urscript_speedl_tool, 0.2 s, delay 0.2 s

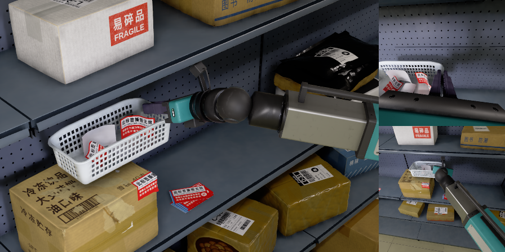R -98 765 1282, -69 39 61, 71 17 69, 7. Camera 1016, 0 54 84, 100 1 0

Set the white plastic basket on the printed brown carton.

speedl(in_tool([-0.040, -0.162, -0.007, 0.05, 0.03, -0.02]), a=5)
rq_move(254)
